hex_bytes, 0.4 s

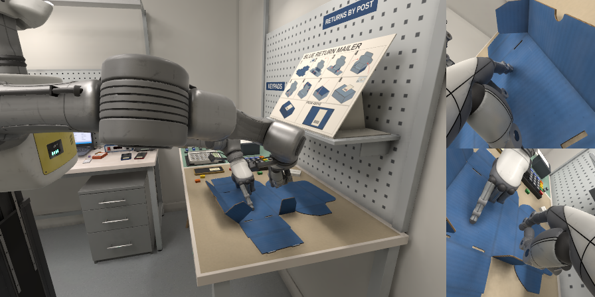R 175 327 628, 26 96 5, -3 -5 100, 0, tips 27 85 102, 31 118 131, 5 44 70, -11 40 64. L 74 427 785, 18 98 5, -32 1 95, 104, tips 6 36 119, 26 -143 118, 6 -43 69, -11 -41 63. Base. Camera 425, -1 28 96, 100 2 0

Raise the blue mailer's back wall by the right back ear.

7FF7FB802800800800FFF8008008008008008008008008008008008007FC8008058008008000AD7FD7C88178207D57D6800800800800800800800800800
